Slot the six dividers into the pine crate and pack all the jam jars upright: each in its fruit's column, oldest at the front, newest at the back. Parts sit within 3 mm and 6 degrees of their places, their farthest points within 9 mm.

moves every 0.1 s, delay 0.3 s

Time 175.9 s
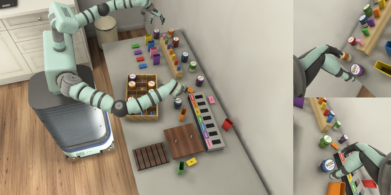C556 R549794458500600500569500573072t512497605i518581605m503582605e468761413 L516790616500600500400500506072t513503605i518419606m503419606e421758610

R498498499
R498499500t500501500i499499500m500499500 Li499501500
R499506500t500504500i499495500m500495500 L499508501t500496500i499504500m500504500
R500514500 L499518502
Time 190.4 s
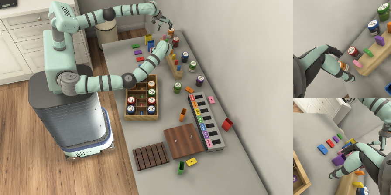C556 R513794530500600500463500593072t513497605i517581606m503581606e474762457 L530789598500600500402500480072t513503604i517418606m504418605e433755593

hold
L496498497
L496498497
hold
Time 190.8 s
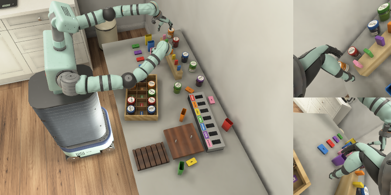C556 R513794530500600500463500593072t513497605i517581606m503581606e474762457 L530790598500600500402500480072t513503604i517418606m504418605e433755593

hold
B501499500
B504492500
B510480500
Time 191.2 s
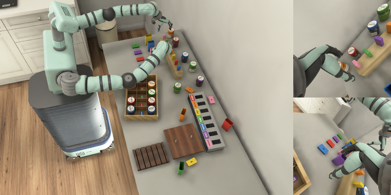C556 R513794530500600500463500593072t513497605i517581606m503581606e474762457 L530790598500600500402500480072t513503604i517418606m504418605e433755594

B515468500
B520458500
B524451500
B526447500
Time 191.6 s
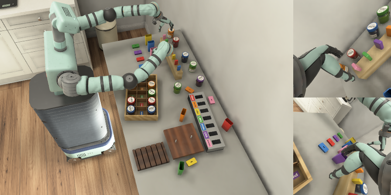C556 R518793524500600499463501593072t513497605i517581606m503581606e480762451 L535789592500600499402500480072t513503604i517418606m504418605e439755587

B526446499
B525448499
B523453500
B520460500
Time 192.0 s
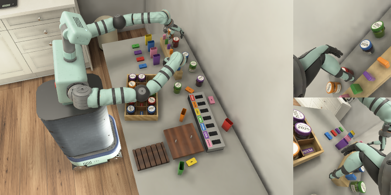C556 R536794504500600500463500593072t513497605i517581606m503581606e497762432 L553790572500600500402500480072t513503604i517418606m504418605e456755568

B515470500
B509482500
hold
hold
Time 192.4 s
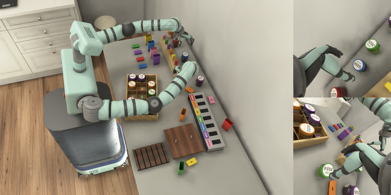C556 R550794489500600500463500593072t513497605i517581606m503581606e511762417 L567790557500600500402500480072t513503604i517418606m504418605e470755554

hold
hold
hold
hold
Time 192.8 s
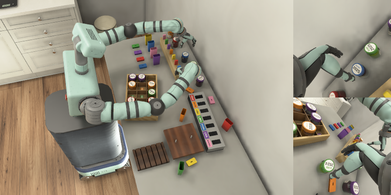C556 R550793489500600500463501593072t513497605i517581606m503581606e512762416 L567789557500600500402500480072t513503604i517418606m504418605e471755553

hold
hold
R496506500i500501500 L496508501t500499500m500501500
R497516499t500504500i500497500m500496500 L496521501t500495500i500504500m500505500
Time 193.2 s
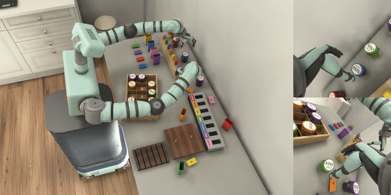C556 R551794488500600500463500593072t513497605i517581606m503581606e512762416 L568790556500600500402500480072t513503604i517418606m504418605e471755552

R498525499 L496531501
R498529499t500504500m500496500 L497535501t500495500m500505500
R498525499t500503500i500498500m500495500 L497532500t500495500i500503500m500505500
R498519499t500503500i500497500 L497524499t500495500i500504500m500505500
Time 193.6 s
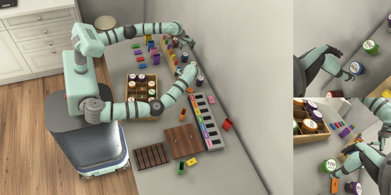C556 R550800488500600500463500593067t513499605i517579606m503579606e512766415 L567798557500600500402500480065t513500605i517421606m504422605e470760554

R498509499t500503500m500495500 L497512499t500495500m499505500
R498502499t500503500i500498500m500495500 Lt500495500i500503500m499505500
Rt500503500i500498500m500495500 Lt500496500i500503500m500505500
Rt500503500i500498500m500495500 Lt500496500i500504500m500505500
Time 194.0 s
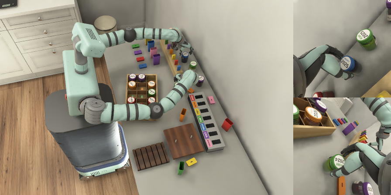C556 R550810488500600500463500593060t513503605i517576606m503574606e511771415 L567810557500600500402500480055t513494605i517425606m504427605e469766554

Rt500503500i500497500m500495500 L498499499t500496500m500505500
Rt500503500m500494500 Lt500496500i501504500m500505500
Rt500503500i500498500m500494500 Lt500496500i501504500m500505500
Rt500504500i500497500m500494500 Lt500501500i500504500m500505500
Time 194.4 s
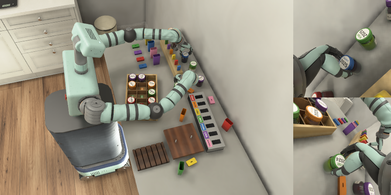C556 R550810488500600500463500593052t513506605i517573606m503568606e511771415 L567810557500600500402500480046t513490605i517429606m503433605e470766554

Rm500494500 Li500505500m500499500
Rt500499500i500497500m500499500 Lt500496500i500502500m500501500
Ri501497499m500500499 Lt500486498i500505499m500503499
Ri501496500 Lt501478496i499510498m500507498
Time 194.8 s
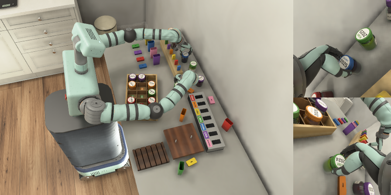C556 R550810488500600500463500593046t513508605i517570606m503562606e511771415 L567810557500600500402500480042t513490605i518433606m503437605e470766554

Ri500495500 Lt501479496i499512498
Ri500495500 Lt501485498i500510499
Ri500494500
Ri500494500
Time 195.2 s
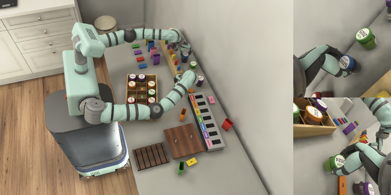C556 R550810488500600500463500593045t513507605i518566606m503563605e511771415 L567810557500600500402500480039t513486604i518433605m503437605e470766554

Rt500504500i500497500m500499500
Rt500513499i500494498m500496499
Rt501521497i499489497m500494498
Rt501522497i499488497m500494498
R498498498t501519497i499487497m500493498
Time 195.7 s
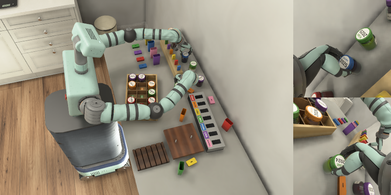C556 R550810488500600500463500593043t513507605i518562606m503562605e511771415 L567810557500600500402500480039t513487605i518434605m503437605e470766554

Rt501515498i500489498m501494499
R499498498
hold
hold
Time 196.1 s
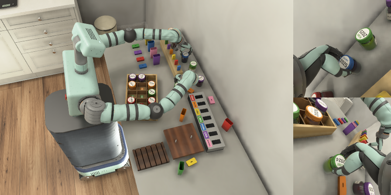C556 R550810488500600500463500593040t513509605i518562605m503561605e511771415 L567810557500600500402500480039t513487605i518434605m503437605e470766554

hold
R498491499 L497490499
R498483499 L497481499
R498471499500503500500 L497469499500502500500t502484497i499510498
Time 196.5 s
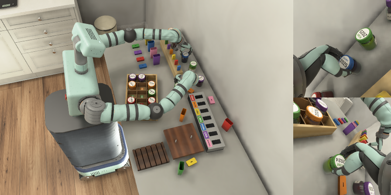C556 R550810488500600500463500593040t513509604i518561605m504561605e511771415 L567810557500600500402500480039t513487605i518434605m503437605e470766554

R498460499500507500500t501517498i499489498 L497458498500504500500t501485497m501506499
R498452497500512500500t501519497i499488497m500493498 L497450498500506500500t502483497i499511498
R498450493500516500500t502521497i499486497 L496447496500508500500t501480496i499512498m501507499
R500458480500518500500t502522497m500492498e501477473 L489451486500509500500t502478495i499513498m500508498
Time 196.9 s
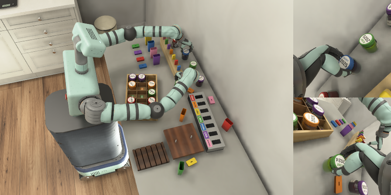C556 R550799488500600500468500595040t513509604i518561605m504561605e512766413 L567798557500600500401500483039t513487605i518434605m503437605e470761555

R502469465500518500500 L482459476500509500500e493485510
R504482455501518500500 L476475465500509500500e489494517
R504493452501517500500 L471490457500509500500t501479495
R503497459500514500500 L469497455500509500500
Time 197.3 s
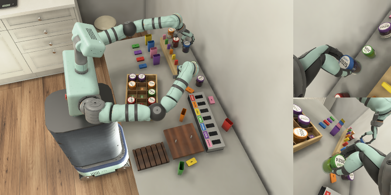C556 R551781480500600499494501600040t513509605i518561606m503560605e513756400 L564778552500600500400500496038t513487604i518434605m503437605e468752556

R502497470499510500500 L469498455499509500500
R501498484499505500500 L469499456499509501500
L469499455499509501500
L469499455499509501500
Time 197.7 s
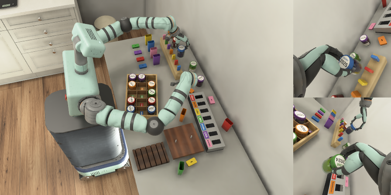C556 R554780462500600500516500599040t514509605i518561606m503560605e510755383 L552776533501600501400501510038t514486604i517434605m503437605e463753564

R498498500 L469499455499509501500
L469499454500509500500
L469499454500509500500
L469499455499509501500
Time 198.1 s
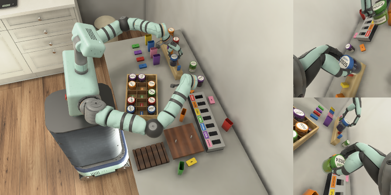C556 R554780461500600500517500599040t514509605i518561606m503560605e509755382 L539776513500600500403500523038t514486604i517434605m503437605e462752565

L469499455499509501500
L469498455499509501500t499479496m501508498
L469498455499509501500
L469498455500509500500
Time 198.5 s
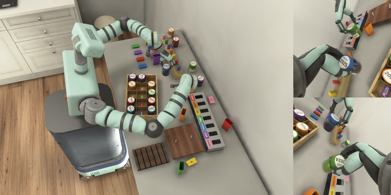C556 R554780461500600500517500599040t514509605i518561606m503560605e509755382 L527776493501600501407500536038t514486604i517434605m503437605e465750561

L469498455500509500500
L470498456499509500500
L470498456499509500500
L470498456499509500500
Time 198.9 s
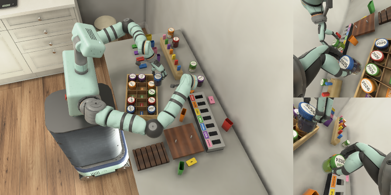C556 R554780461500600500517500599040t514509605i518561606m503560605e509755382 L514776472500600501412500548038t512487605i518434605m503437605e470747553

L470498457500509500500
L470503458500509500500t502479495
L472508462499509501500
L481516474499508501500e507519480
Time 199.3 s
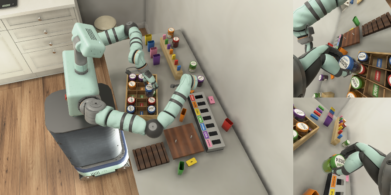C556 R554780461500600500517500599040t514509605i518561606m503560605e509755382 L502776452501600501420500560038t512487605i518434605m503437605e475744539

L490520488499505500500
L496513497499503500500
L498503501
hold
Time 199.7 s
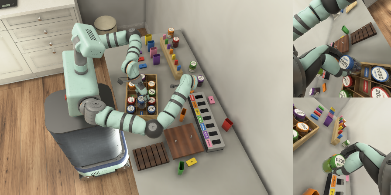C556 R554780460500600500517500599040t514509605i518561606m503560605e509755382 L494783440500600500427500568038t512487604i518434605m503437605e478749530

hold
hold
hold
R499498502
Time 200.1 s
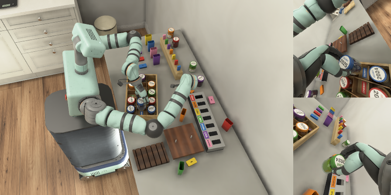C556 R554780461500600500517500599040t514509605i518561606m503560605e509755382 L494785440500600500428500569038t512487604i518434605m503437605e478750530

L500498503
R498498502
hold
hold
